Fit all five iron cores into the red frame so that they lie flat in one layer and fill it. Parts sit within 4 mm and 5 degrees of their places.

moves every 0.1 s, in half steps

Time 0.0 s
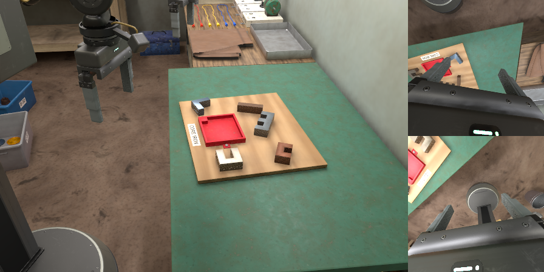C535 R455587402500600500468500405110e410481367 L485589518500600500532500595110e438498553

hold
B502500495
B508500484
L501500498 B516500467
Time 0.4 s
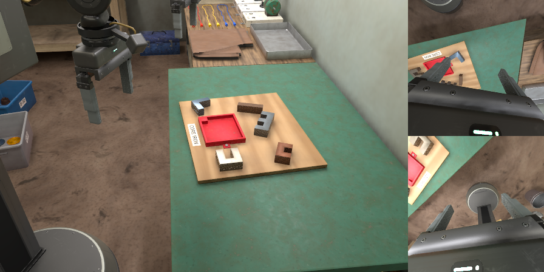C535 R455586399500600500466500406110e410481366 L488589514501600500535500594110e441498551

R504502493 L506500494 B523499452
L509502489 B528498440
B532498433
R499500494 B534498431
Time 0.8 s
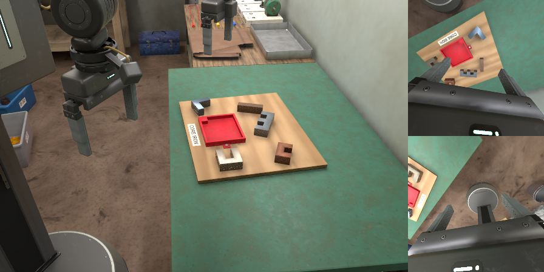C535 R459587373500600500449500414110e408481351 L513590480500600500551500586110e470498528

B533498432
B531498435
B527498443
B521499456
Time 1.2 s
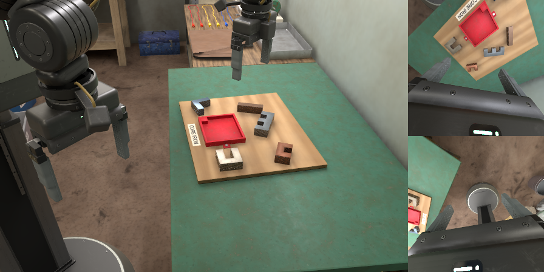C535 R457587348500600500434500425110e402481335 L529590443500600500566500575110e497498497

R498500503 L496498502 B514499472
L495498508 B507500487
R498496511 L495498511
hold
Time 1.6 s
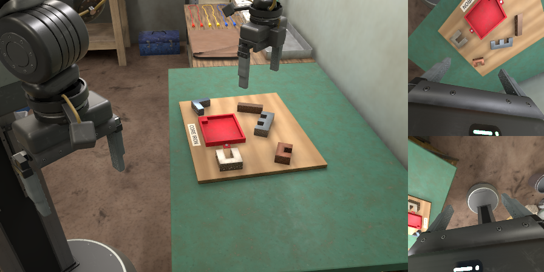C535 R456587344500600500431500427110e401481331 L531589437500600500569500572110e504498488

hold
hold
hold
hold
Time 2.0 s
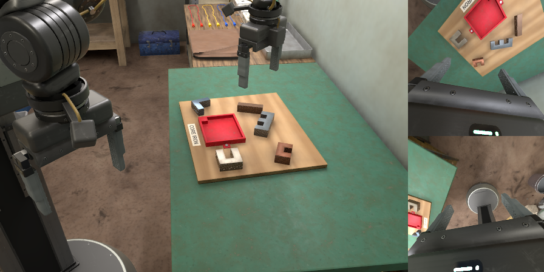C535 R456587344500600500431500427110e401481331 L531589436500600500569500572110e504498488

hold
hold
hold
hold
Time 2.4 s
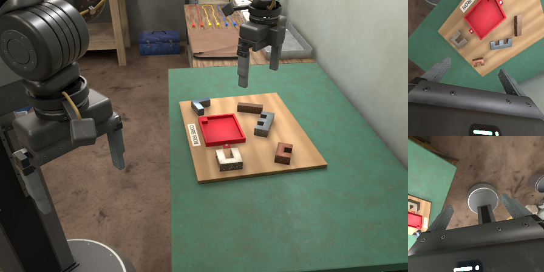C535 R456586344500600500431500427110e401481331 L531589437500600500569500572110e504498488

L501508510500502500484
L502516527500506500500
L502528546500516500500
L504536557500526500500
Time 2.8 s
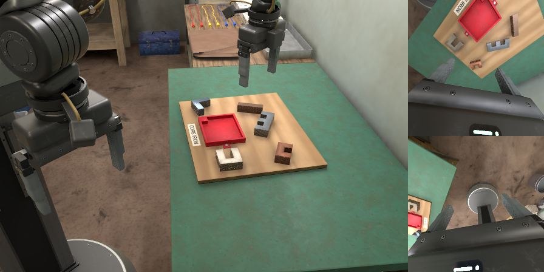C535 R456586344500600500431500427110e401481331 L532593443500600500574500567094e503501492

L506540563500532500500
L506538563500536500500
L504538561500536500500
L504540561501536498500
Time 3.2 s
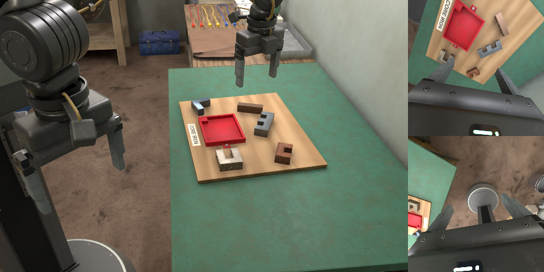C535 R456587344500600500431500427110e401481331 L533601456500600500588500547094e502508503

L504540561501538498500
L504540561500538500500
L506542563500538500500
L505544560500536500500
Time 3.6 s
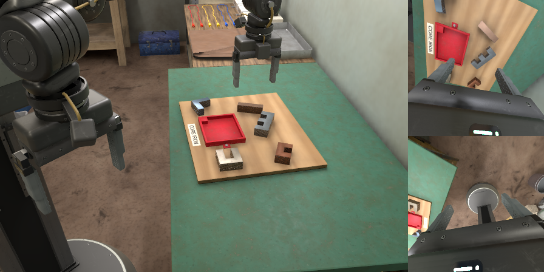C535 R456586344500600500431500427110e401481331 L534610468500600499598500522094e499517513

L504546557503536499500
L504548554503536499500
L503552552501538498500
L504556547500538500500
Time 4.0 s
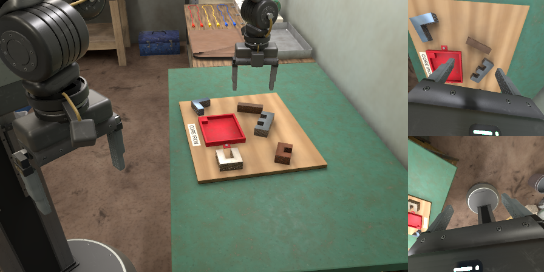C535 R456586344500600500431500427110e401481331 L535620479500600500600500496094e497523518

L502560542500534500500
L502562534500530500500
L503552521501520498500
L501540510501510498500
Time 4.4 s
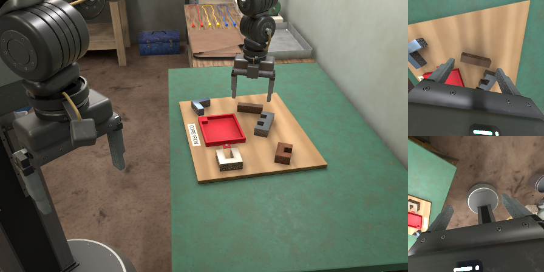C535 R456586344500600500431500427110e401481331 L536632485500600500598500478094e497528520

L501520503
hold
L498500499500500500500
hold
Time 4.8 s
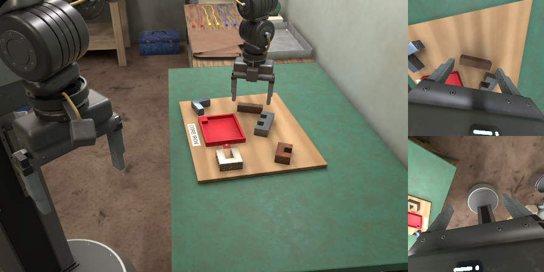C535 R456586344500600500431500427110e401481331 L535634485500600500597500477094e497530520

hold
L500508500
L499518502
L499524502
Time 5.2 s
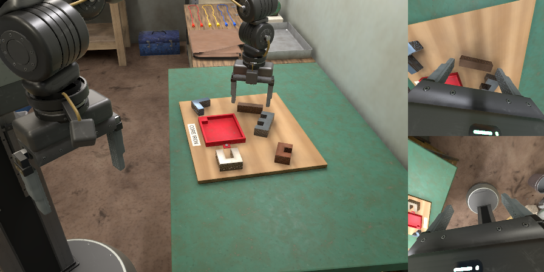C535 R456586344500600500431500427110e401481331 L535636486500600500597500477094e498532520

L500522500
L498516499
L498508499500500500460
L500502500500500500460
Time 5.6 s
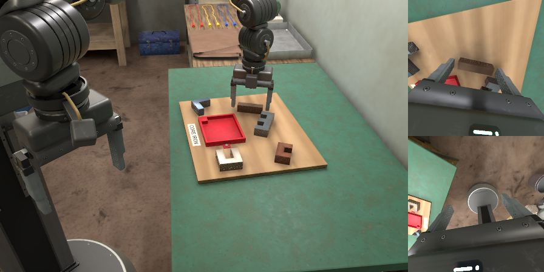C535 R456586344500600500431500427110e401481331 L535639486500600500597500477094e498535520

L500500500500500500460
L500500500500500500460
L500500500500500500460
L500500500500500500490
L500500500500500500490
L500500500500500500490
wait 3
L498484499500504500500
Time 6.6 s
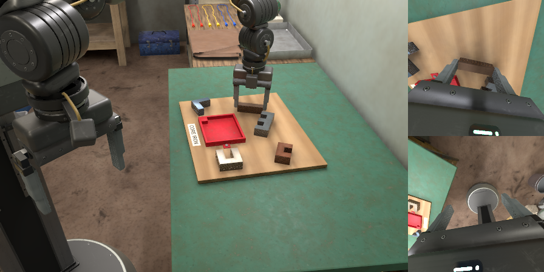C535 R456586344500600500431500427110e401481331 L535639486500600500597500477077e498535520

L498468499500510500500
L498456499500522500500
L497454498500532500500
L492458490500538500500
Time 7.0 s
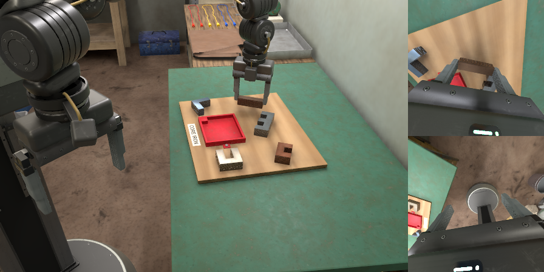C535 R456586344500600500431500427110e401481331 L535632485500600500593500464077e497528519

L487466483500540500500
L483478475500540500500
L480484471500540500500
L477490469500540500500
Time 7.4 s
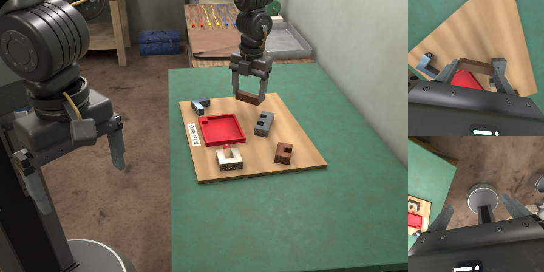C535 R456586344500600500431500427110e401481331 L532627481500600500580500440077e497524518

L477494469500540500500
L474496470500540500500e506494490
L476498471500540500500
L477498469498540499500
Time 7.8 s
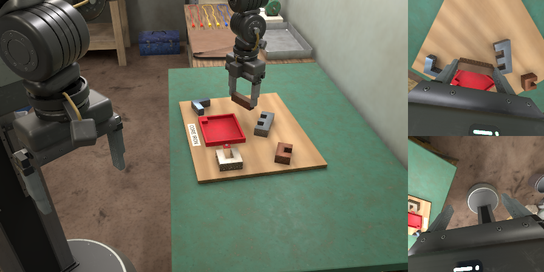C535 R456587344500600500431500427110e401481331 L527627475500600501560500420077e498523517

L475500468497540501500
L477504469500540500500
L478510472500540500500
L479518473500538500500
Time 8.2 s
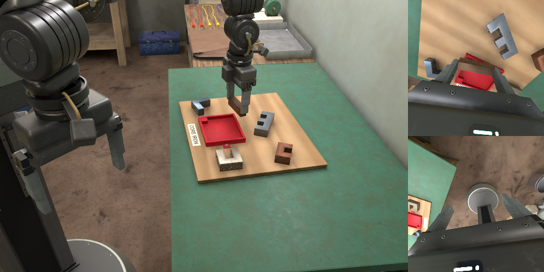C535 R456586344500600500431500427110e401481331 L523628469500600500535500406077e500526515

L482524477500536500500
L486528484500524500500
L495524492500512500500
L499514497
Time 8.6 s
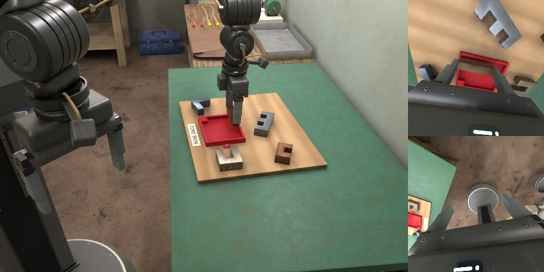C535 R456586344500600500431500427110e401481331 L520633466500600500517500401077e503531514

hold
L498498499
hold
hold
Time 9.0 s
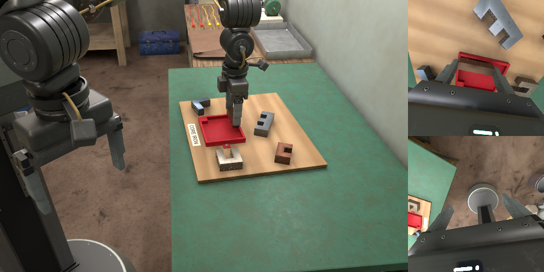C535 R456586344500600500431500427110e401481331 L520634466500600500517500401077e503532514

hold
L500500500
L501502498
L499506497
L498508499
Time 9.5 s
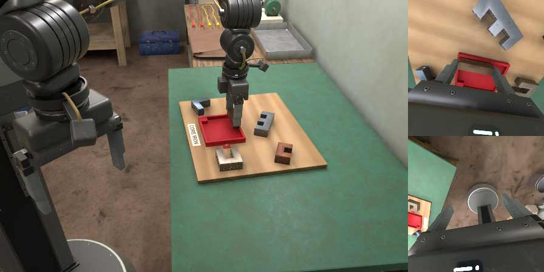C535 R456586344500600500431500427110e401481331 L520635465500600500517500401077e503532513

L498510499
L500512500
L500510500
L500506500
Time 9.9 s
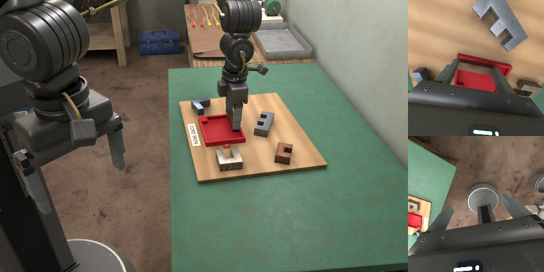C535 R456586344500600500431500427110e401481331 L520638465500600500517500401077e504534513

hold
hold
L500500500500500500510
L500500500500500500506
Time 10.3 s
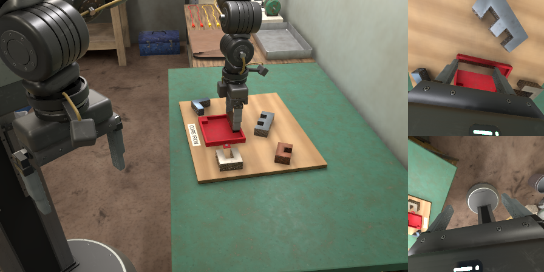C535 R456586344500600500431500427110e401481331 L520638465500600500517500401077e504534513

hold
hold
L498498499
L498488499
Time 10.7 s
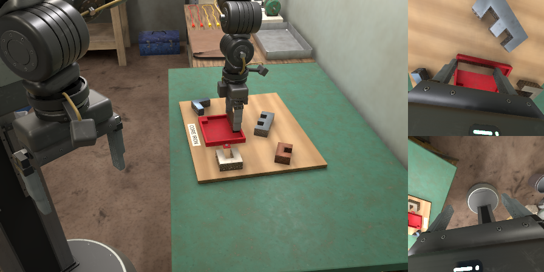C535 R456587344500600500431500427110e401481331 L520638465500600500517500401083e504534513

L501474498
L513462487500504500500
L525458471500510500500
L547468447500518500500
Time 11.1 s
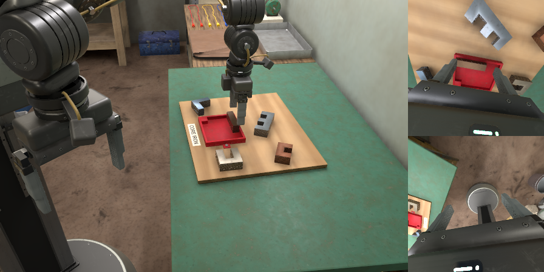C535 R456586344500600500431500427110e401481331 L524631462500600500512500401083e505529510

L566482428500526500491
L575494417500532500500
L575498417500532500500
L573500418498532499500
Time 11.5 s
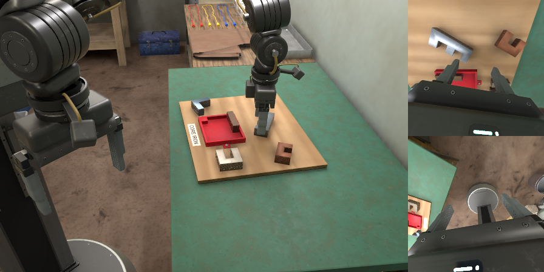C535 R456587344500600500431500427110e401481331 L539629445500600501491501400074e514520489

L573500418498532499500
L569504423498530499500
L564508432500526500500
L547516452500516500500
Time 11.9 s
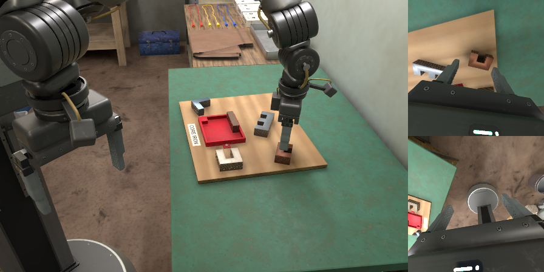C535 R456587344500600500431500427110e401481331 L552631430499600501472500404074e519520468

L527520472499508497500
L511516490
hold
hold
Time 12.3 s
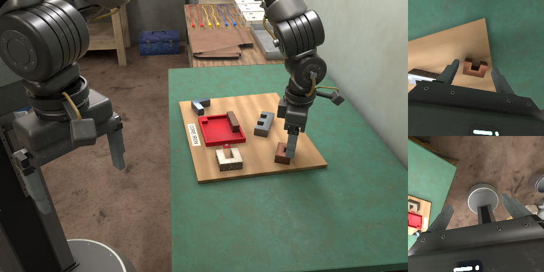C535 R456586344500600500431500427110e401481331 L554634428501600500470500405074e520522462

hold
hold
L497510501
L497520501
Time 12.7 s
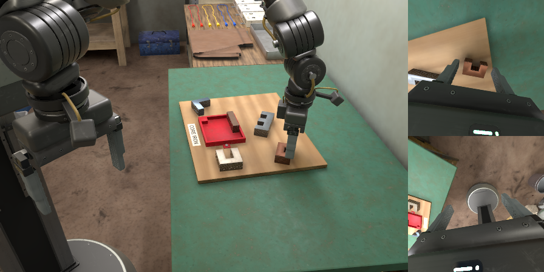C535 R456586344500600500431500427110e401481331 L554635428501600500470500405074e520523462

L497526501
L501522498
L501514498
L500508500500500500460
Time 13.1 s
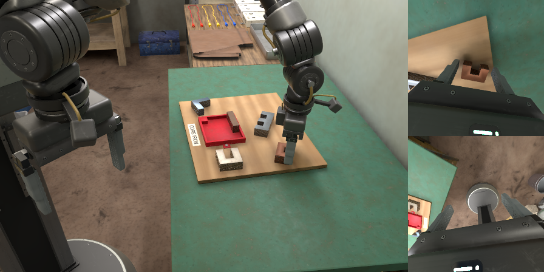C535 R456587344500600500431500427110e401481331 L554639428501600500470500405074e521526461

L498502499500500500460
L497502501500500500460
L500500500500500500460
L500500500500500500460
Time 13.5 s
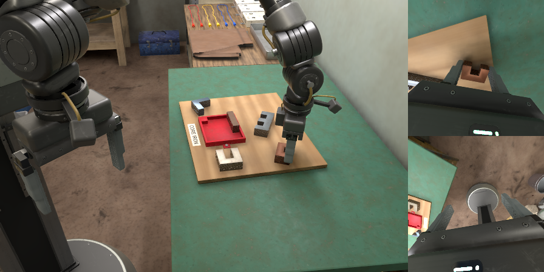C535 R456586344500600500431500427110e401481331 L554639428501600500470500405058e521526461

L500500500500500500490
L500500500500500500490
L500500500500500500490
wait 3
L500484500500502500500
L499466502500506500500
L493448503500516500500
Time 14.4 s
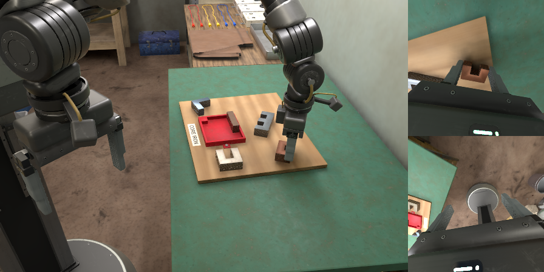C535 R456587344500600500431500427110e401481331 L554636428501600500468500405058e521524462

L483440508500528500500
L467450515500536500500
L453470522501540503500
L446488530501540503500
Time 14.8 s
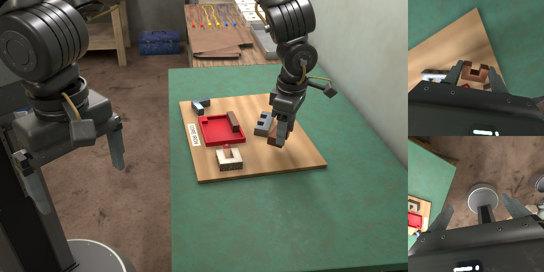C535 R456586344500600500431500427110e401481331 L548627431501600500447500415058e518515467

L446494530502540501500
L446498530500538500500e490490543
L444498529500540500500
L443498530500540500500
